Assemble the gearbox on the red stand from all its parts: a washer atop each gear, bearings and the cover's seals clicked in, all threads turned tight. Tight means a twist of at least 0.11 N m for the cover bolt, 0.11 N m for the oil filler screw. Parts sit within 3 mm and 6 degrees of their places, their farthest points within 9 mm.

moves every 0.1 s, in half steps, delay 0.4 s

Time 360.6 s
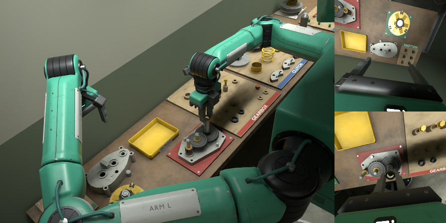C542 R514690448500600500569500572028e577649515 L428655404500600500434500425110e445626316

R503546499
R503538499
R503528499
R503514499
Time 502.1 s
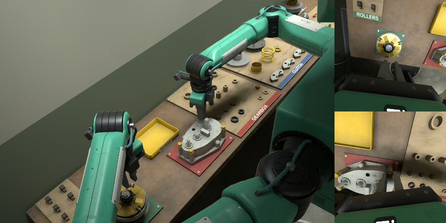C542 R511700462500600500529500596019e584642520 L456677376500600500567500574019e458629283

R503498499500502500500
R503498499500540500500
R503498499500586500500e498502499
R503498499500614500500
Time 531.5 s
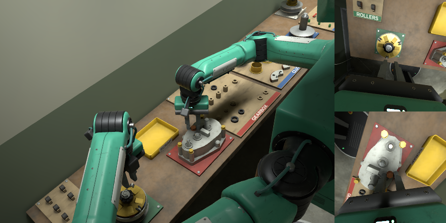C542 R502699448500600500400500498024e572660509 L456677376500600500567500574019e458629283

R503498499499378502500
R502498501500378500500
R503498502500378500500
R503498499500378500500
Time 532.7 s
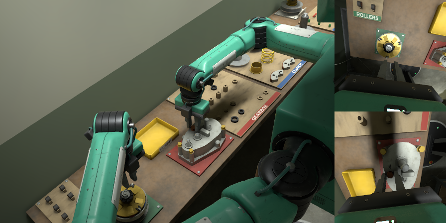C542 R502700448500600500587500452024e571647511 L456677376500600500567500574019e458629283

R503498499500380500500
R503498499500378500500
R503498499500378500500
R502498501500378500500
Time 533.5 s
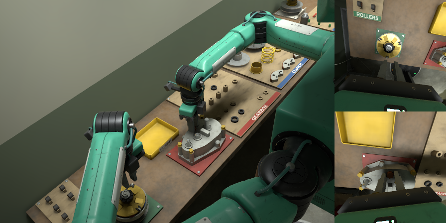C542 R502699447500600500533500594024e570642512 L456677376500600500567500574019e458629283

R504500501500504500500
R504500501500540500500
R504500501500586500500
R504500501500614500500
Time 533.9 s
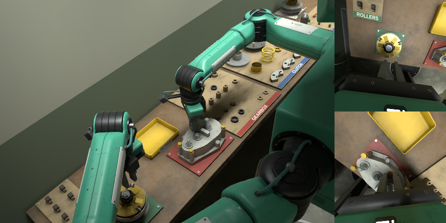C542 R502699447500600500475500597016e570640512 L456677375500600500567500574019e458629283

R503500499500622500500
R503500499500622500500
R503500499500622500500
R503500499500622500500
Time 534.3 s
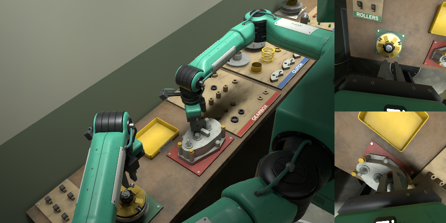C542 R502699447500600500503500600016e570641512 L456677376500600500567500574019e458629283

R503500499500622500500
R503500499500622500500
R503500499500622500500e498512496
R503500499500622500500
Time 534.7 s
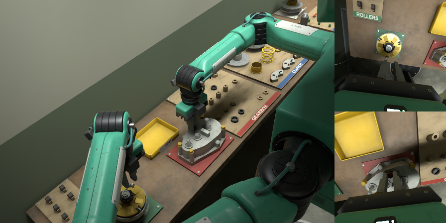C542 R502699447499600500578501562016e570644512 L456677376500600500567500574019e458629283

R503500499500622500500
R503500499500622500500
R503500499498622499500
R503500499498622499500
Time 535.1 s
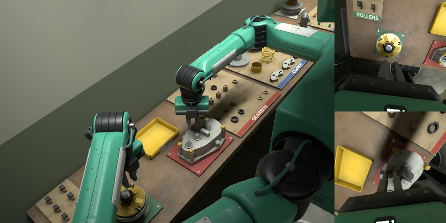C542 R502699448499600500598501480016e571646511 L456677376500600500567500574019e458629283

R502500501500622500500
R502500501500620500500
R502500501500620500500
R502500501500622500500
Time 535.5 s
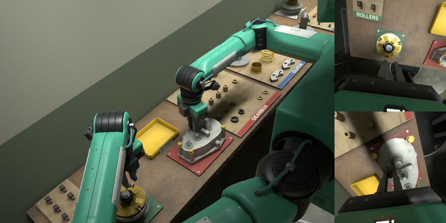C542 R502700447500600500548500412016e571650511 L456677376500600500567500574019e458629283

R502498501500624500500
R502498501500624500500
R502498501500622500500
R502498501500622500500
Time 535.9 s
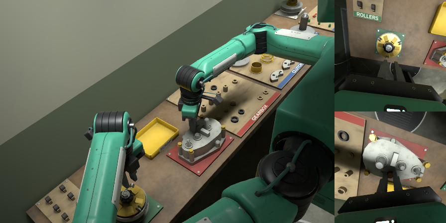C542 R502700447500600500464500407016e571654510 L456677375500600500567500574019e458629283

R502498501500618500500
R502498501500582500500
R502498501500536500500
hold
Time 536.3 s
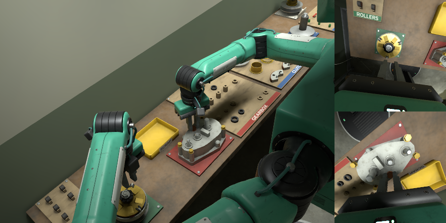C542 R502700447500600500405500468016e571658509 L456677375500600500567500574019e458629283

hold
R502498501500500500510
R502498501500500500508
hold
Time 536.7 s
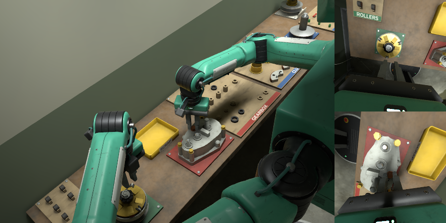C542 R502700447500600500403500526016e572662508 L456677376500600500567500574019e458629283

hold
R503498499500496500500
R503498499500460500500
R503500499499414502500
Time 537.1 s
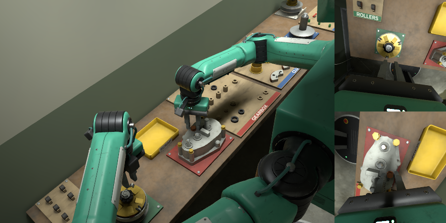C542 R502700448500600500404500527024e572662508 L456677376500600500567500574019e458629283

R503500499501386503500
R503498499502378501500
R503498499500378500500
R503498499500378500500
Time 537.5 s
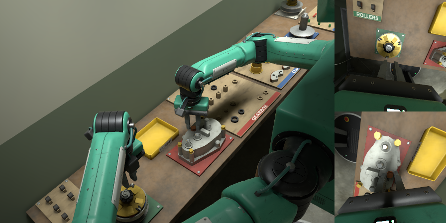C542 R502700448500600500401500517024e571661508 L456677376500600500567500574019e458629283

R503498502500378500500
R503498502500380500500
R503498499499378502500
R503498499499378502500
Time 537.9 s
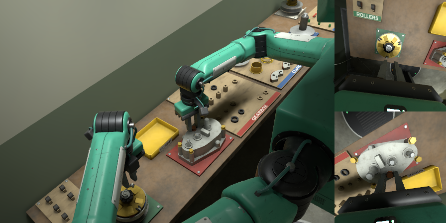C542 R502700447500600500422500438024e571656509 L456677376500600500567500574019e458629283

R504498501500378500500
R504498501500378500500
R502498501500378500500
R503500499500378500500
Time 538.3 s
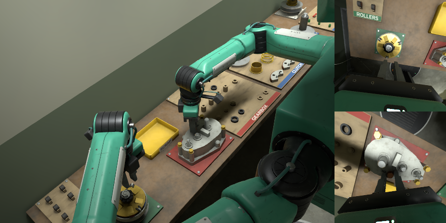C542 R502700447499600500497500400024e571652510 L456677376500600500567500574019e458629283

R503498499500378500500
R503496499499378502500
R502498501500378500500
R502500501500378500500
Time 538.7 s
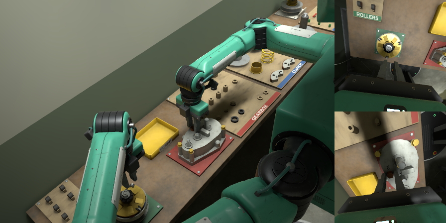C542 R502700448500600500575501434024e571648511 L456677376500600500567500574019e458629283

R503498499500380500500
R504498501500378500500
R504498501500378500500
R503498499500378500500
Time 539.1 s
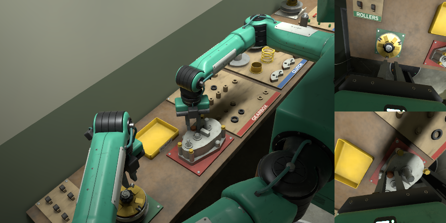C542 R502700447499600500599500515024e570645512 L456677376500600500567500574019e458629283

R503498499500378500500
R502498501500382500483
R502498501500418500500
R502498501500464500500
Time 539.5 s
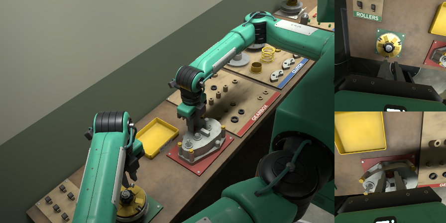C542 R502700448500600500552500585024e570642512 L456677376500600500567500574019e458629283

hold
R502498501500502500500
R503498499500540500500
R503498499500586500500
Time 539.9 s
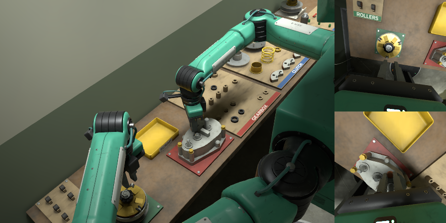C542 R502700447500600500478500598016e570640512 L456677375500600500567500574019e458629283

R502498501500614500500
R502498501500620500500
R502498501500622500500
R502498501500622500500
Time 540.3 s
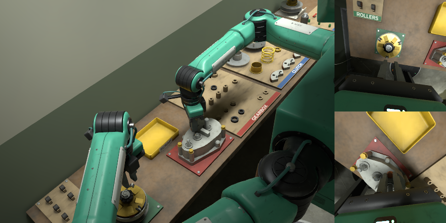C542 R502700447500600500484500599016e570640512 L456677376500600500567500574019e458629283

R502498501500622500500
R502498501500622500500
R502498501502622501500
R502498501502622501500
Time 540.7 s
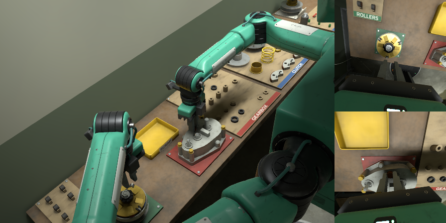C542 R502700447500600500562500578016e570643512 L456677375500600500567500574019e458629283

R502498501500622500500
R502498501500620500500
R502498501500620500500
R503498499500620500500e499512497
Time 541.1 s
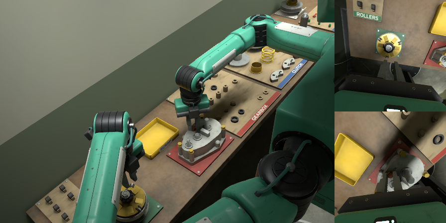C542 R502700447500600500600500503016e570646512 L456677375500600500567500574019e458629283

R503498499500596500500
R503498499500562500500
R503498499500542500500
R503498499500534500500
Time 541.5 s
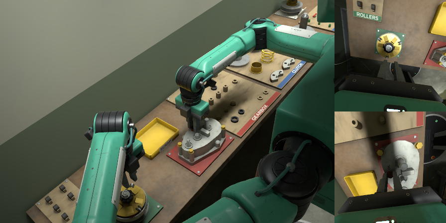C542 R502700447499600500567500426016e571649511 L456677375500600500567500574019e458629283

R503498499500526500500
hold
hold
R502498501500502500510
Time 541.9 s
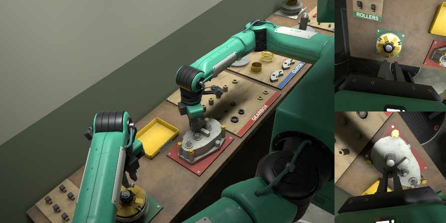C542 R502700447499600500522500402016e571651511 L456677376500600500567500574019e458629283

R502498501500502500508
hold
hold
hold
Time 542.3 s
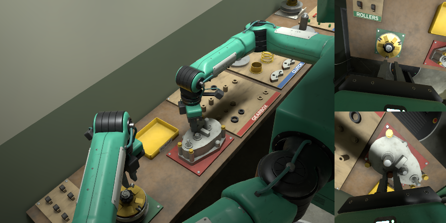C542 R502700447499600500512500401016e571651511 L456677376500600500567500574019e458629283

R503476499
R504450501
R523438513500486500500
R548446529500466500500
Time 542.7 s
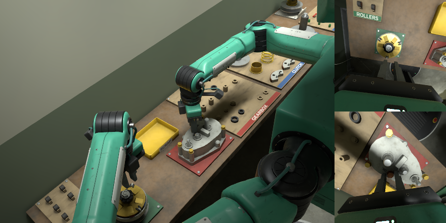C542 R502700448499600500511500401024e571651511 L456677376500600500567500574019e458629283

R570464547500448500500
R586486558500436500516
R593502562500426500500
R593510562498422499500
